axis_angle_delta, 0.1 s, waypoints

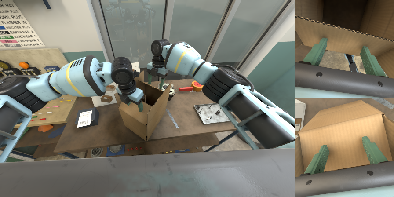R 573 -71 264, -11 8 -99, -61 -79 0, 70. L 411 48 266, 7 -10 -99, -59 -81 4, 70. Base. Head -3 47. Camera 104 -4 652, 68 -3 -74, -5 -100 0

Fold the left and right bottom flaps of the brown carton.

right position: -2.7 2.1 -5.2; rotation: -0.69 -0.51 0.51 1.1
left position: 2.7 -1.9 -5.2; rotation: 0.11 0.99 -0.12 0.7; gripper: 7.0
base: 0.0 0.0 0.0
head: 0.0 -0.1
